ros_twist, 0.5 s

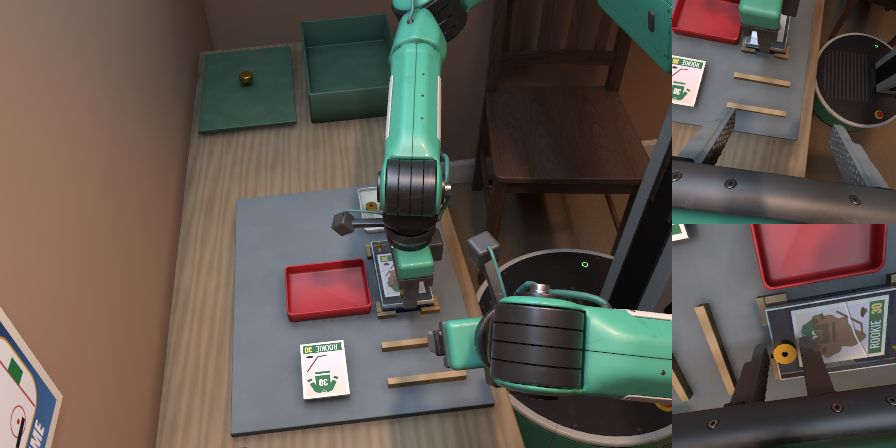R 524 239 851, 0 0 -100, -5 -100 0, 30. L 489 425 986, -3 -61 -79, -100 6 -1, 90. Camera 680 830 1603, -7 -71 -70, -99 15 -6

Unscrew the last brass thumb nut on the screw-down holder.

right_twist: {linear: {x: 0.002, y: 0.000, z: 0.000}, angular: {x: 0.00, y: 0.00, z: -1.69}}
right_gripper: {position: 0.030}
left_twist: {linear: {x: 0.000, y: 0.000, z: 0.000}, angular: {x: 0.00, y: 0.00, z: 0.00}}
left_gripper: {position: 0.090}
